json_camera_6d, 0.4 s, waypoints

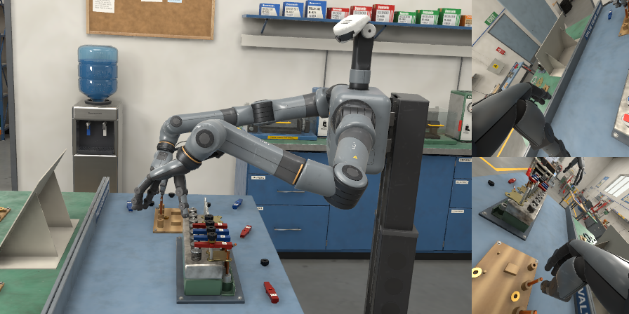R -266 116 2014, -14 96 24, -15 22 -96, 19, tips 17 29 123, 25 64 124, 6 65 124, -13 40 67. L -178 127 1382, -12 99 8, 92 14 -36, 96, tips 17 13 122, 29 -106 123, 6 -107 125, -18 -107 121. Base. Camera 719, 5 -97 -23
{"right": {"position": [-0.266, 0.116, 2.014], "rotation": [0.979, 0.167, -0.114, -0.150, 0.221, -0.964], "gripper": 0.019, "thumb": [0.017, 0.029, 0.123], "index": [0.025, 0.064, 0.124], "middle": [0.006, 0.065, 0.124], "ring": [-0.013, 0.040, 0.067]}, "left": {"position": [-0.178, 0.127, 1.382], "rotation": [0.368, -0.025, 0.929, 0.922, 0.142, -0.361], "gripper": 0.096, "thumb": [0.017, 0.013, 0.122], "index": [0.029, -0.106, 0.123], "middle": [0.006, -0.107, 0.125], "ring": [-0.018, -0.107, 0.121]}, "base": [0.000, 0.000, 0.000]}

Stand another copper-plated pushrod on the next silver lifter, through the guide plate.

{"right": {"position": [-0.267, 0.150, 2.021], "rotation": [0.977, 0.177, -0.120, -0.157, 0.217, -0.963], "gripper": 0.019, "thumb": [0.017, 0.029, 0.124], "index": [0.025, 0.065, 0.124], "middle": [0.006, 0.065, 0.124], "ring": [-0.013, 0.040, 0.067]}, "left": {"position": [-0.178, 0.127, 1.382], "rotation": [0.368, -0.025, 0.929, 0.922, 0.142, -0.361], "gripper": 0.096, "thumb": [0.017, 0.013, 0.122], "index": [0.029, -0.106, 0.123], "middle": [0.006, -0.107, 0.125], "ring": [-0.018, -0.107, 0.121]}, "base": [0.000, 0.000, 0.000]}
